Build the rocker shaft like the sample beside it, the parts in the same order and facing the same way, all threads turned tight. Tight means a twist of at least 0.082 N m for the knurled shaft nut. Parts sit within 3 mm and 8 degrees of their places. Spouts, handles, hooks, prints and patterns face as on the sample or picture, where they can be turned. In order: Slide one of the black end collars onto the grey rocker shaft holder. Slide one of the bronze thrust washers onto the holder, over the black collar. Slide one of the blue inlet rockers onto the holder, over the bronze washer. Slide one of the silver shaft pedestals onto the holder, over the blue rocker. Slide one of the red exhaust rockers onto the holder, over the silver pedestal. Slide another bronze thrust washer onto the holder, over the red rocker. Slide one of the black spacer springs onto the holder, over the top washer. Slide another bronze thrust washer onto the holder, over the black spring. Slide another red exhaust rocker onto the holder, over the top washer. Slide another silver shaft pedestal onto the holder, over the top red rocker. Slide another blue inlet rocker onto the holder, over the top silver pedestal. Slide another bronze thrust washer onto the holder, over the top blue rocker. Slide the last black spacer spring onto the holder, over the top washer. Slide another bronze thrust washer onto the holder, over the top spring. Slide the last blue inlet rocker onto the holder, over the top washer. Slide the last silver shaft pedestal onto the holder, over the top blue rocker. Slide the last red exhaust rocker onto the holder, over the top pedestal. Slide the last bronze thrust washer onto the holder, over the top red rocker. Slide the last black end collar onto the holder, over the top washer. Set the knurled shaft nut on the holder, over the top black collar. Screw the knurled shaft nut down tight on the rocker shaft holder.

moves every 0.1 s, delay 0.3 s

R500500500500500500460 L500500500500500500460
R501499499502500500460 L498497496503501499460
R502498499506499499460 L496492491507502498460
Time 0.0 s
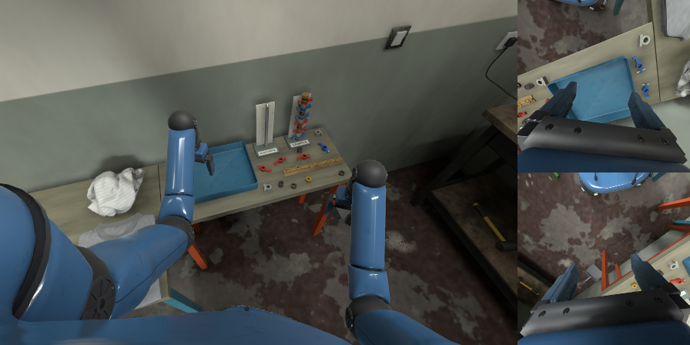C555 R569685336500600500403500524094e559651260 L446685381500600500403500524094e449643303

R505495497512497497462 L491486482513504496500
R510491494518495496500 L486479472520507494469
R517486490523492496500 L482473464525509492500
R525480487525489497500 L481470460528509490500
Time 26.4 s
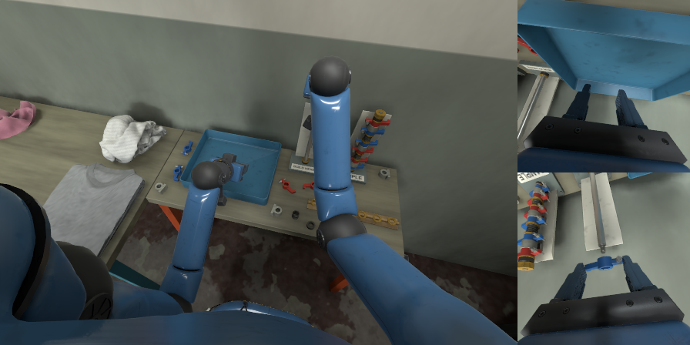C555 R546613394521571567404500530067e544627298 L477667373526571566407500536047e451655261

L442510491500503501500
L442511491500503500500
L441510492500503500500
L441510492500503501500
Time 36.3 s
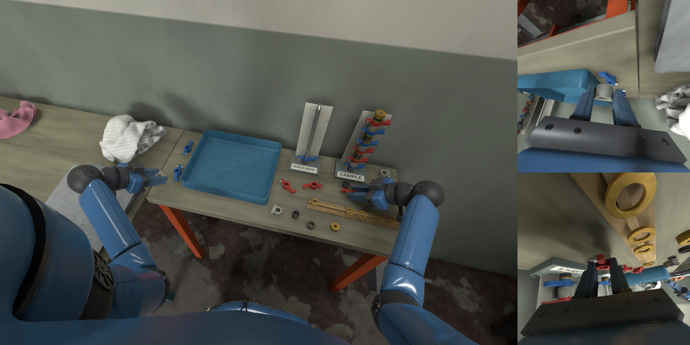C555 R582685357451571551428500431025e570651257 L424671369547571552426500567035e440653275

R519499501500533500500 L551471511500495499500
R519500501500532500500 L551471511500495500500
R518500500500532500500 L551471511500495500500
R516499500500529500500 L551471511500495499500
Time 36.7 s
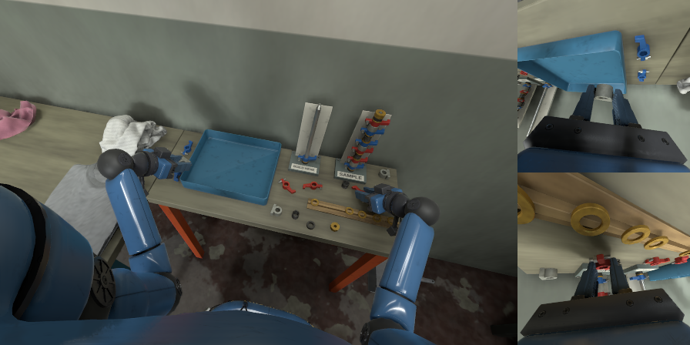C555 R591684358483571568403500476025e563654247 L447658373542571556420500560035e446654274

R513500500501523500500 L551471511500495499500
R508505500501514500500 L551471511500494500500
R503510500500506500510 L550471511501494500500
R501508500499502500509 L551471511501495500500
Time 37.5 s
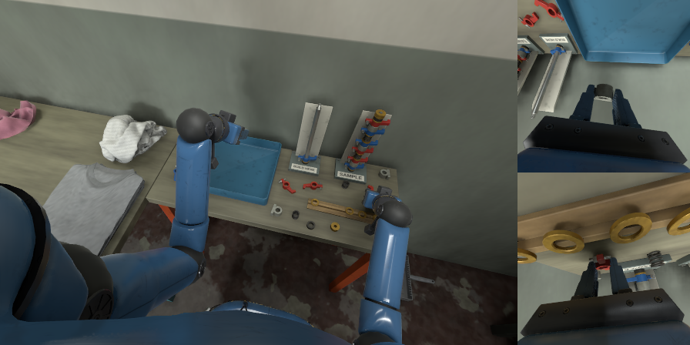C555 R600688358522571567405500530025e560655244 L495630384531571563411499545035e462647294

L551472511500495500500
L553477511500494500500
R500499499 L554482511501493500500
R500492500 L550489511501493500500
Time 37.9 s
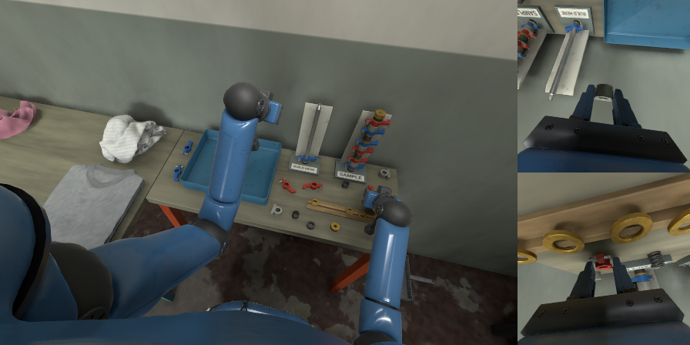C555 R600687358521571567405501530034e560655244 L516620388527571565408500538035e478637305

R500485500 L542495510500494500500
R500480500500497500500 L529498507500496499500
R500479500500492500540 L517499504501497499500
R500486499500485501540 L507500501
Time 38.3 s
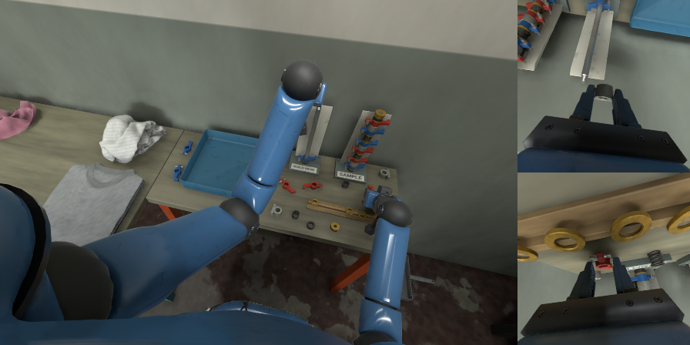C555 R600685358521571567405500530034e560654244 L539613393519571568404499528035e493626309

R500494499500477501540 L501500500
R501498499500472500540
R502499498500470500536
R501499498501469500500
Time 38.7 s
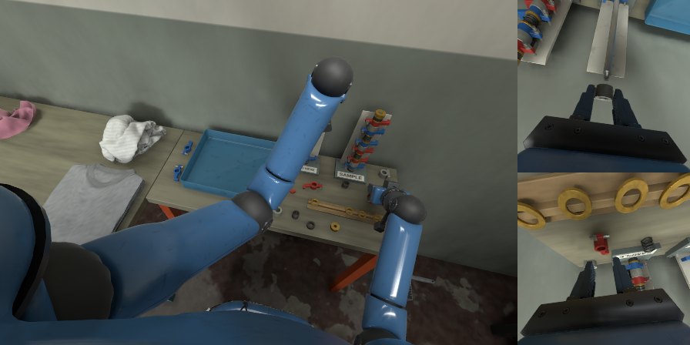C555 R600678358505571570400500507045e563654247 L546613395517571569403500524035e496624309

R501498499501469500500
R501498499500469500500
R501498498500468500500
R501498498500469500500
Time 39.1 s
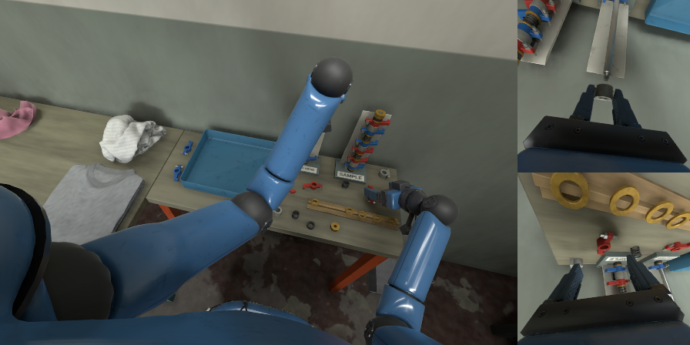C555 R601678357476571567406500467081e571651254 L546613395517571569403500524035e496624309

R501498498500470499500
R501498498500473499500
R501498499499477500500
R500499499499484500500
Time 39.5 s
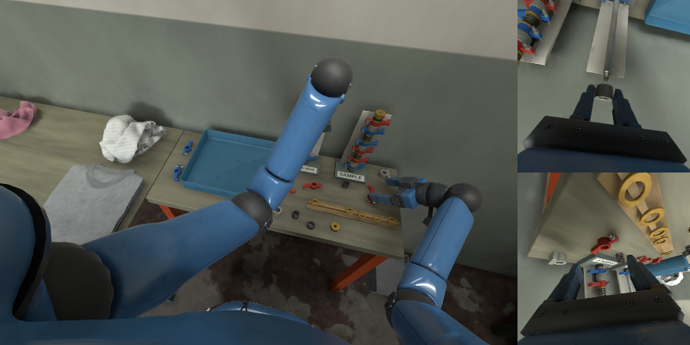C555 R601677356448570548432500427081e583644267 L545613395517571569403500524035e496625309

R500499499500491500500
R500500499500496499500
hold
R500500500500500500500
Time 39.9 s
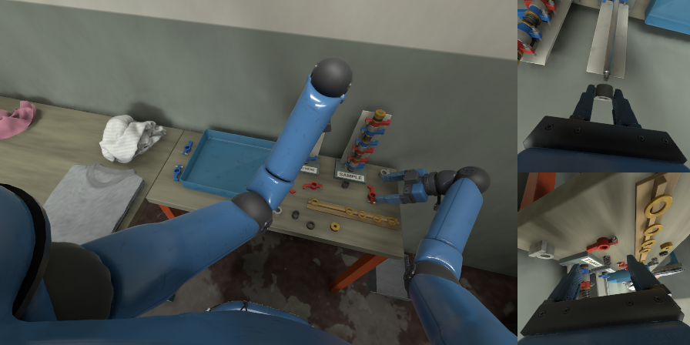C555 R601677356435570529459500409081e590637276 L545613395517571569403500524035e496624309

hold
hold
hold
R496505501 L500504500
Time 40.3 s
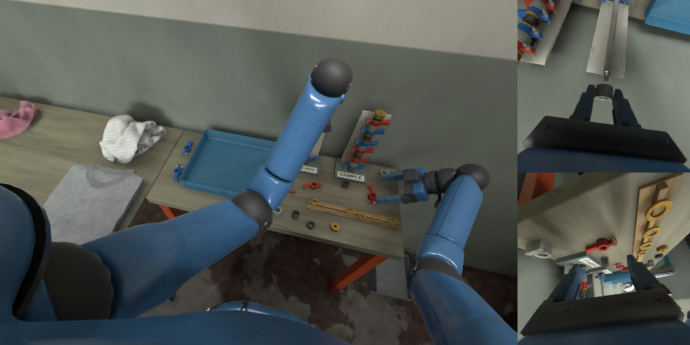C555 R602677356435571528460500409081e590636276 L546613395517571569403500524035e496624309

R493512503 L500510500
R492518503 L500514500
R493520503 L500516500
R496518502 L500518500
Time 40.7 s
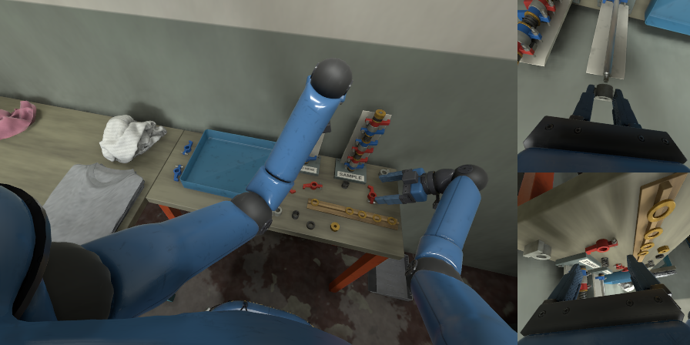C555 R600680357435571529460500409081e589637276 L546616395517571569403500524035e495626309

R499512501 L500520500
R500507500 L500531500
R500503500500500500481 L500542501
L500547501
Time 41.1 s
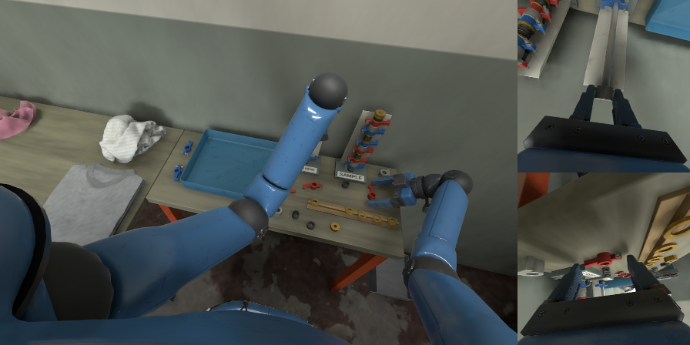C555 R598687357435571528460500409081e589636277 L546623395517570569403500524035e493629306

L500547500
R500500500 L500547500
L500546500
L500546500
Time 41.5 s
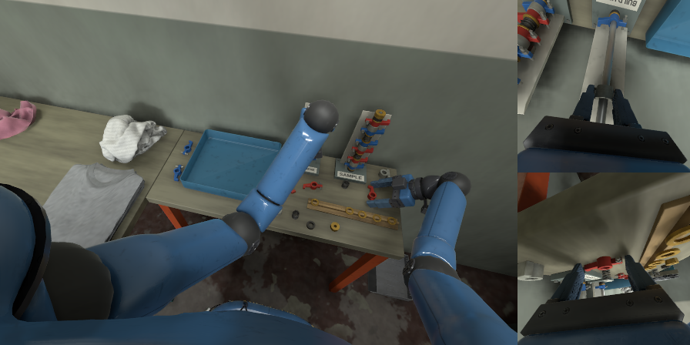C555 R598688357435571528460500409067e589636277 L546646395517571569403500524035e488636300

R500500500500500500492 L500546500
L500542500
R500499500 L499535500
R500492500 L499524499
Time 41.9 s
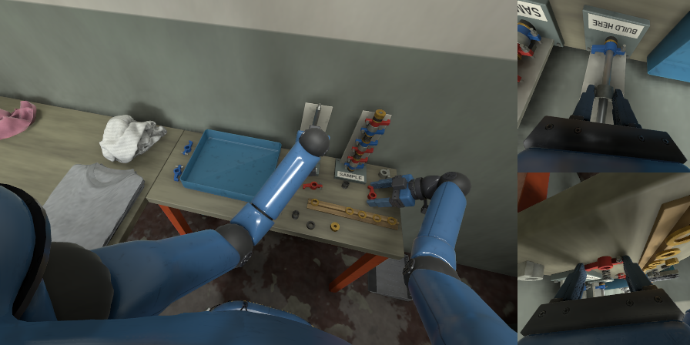C555 R598688357435571529460500409067e589636277 L546667395517571569403500524035e484640296

R499481500 L500515499499500500515
R494465501500504500500 L500506499
R487452502500510500500 L499500499500500500500
R478449504500516500500
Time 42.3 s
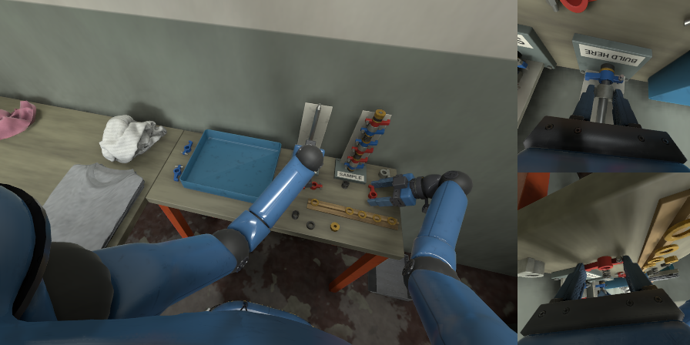C555 R598684357435571529459500409067e588637276 L545676395517571569403500524035e483641294

R470449506500522500500
R465450507500526501500
R464449507501527501500
R464449507501527501500
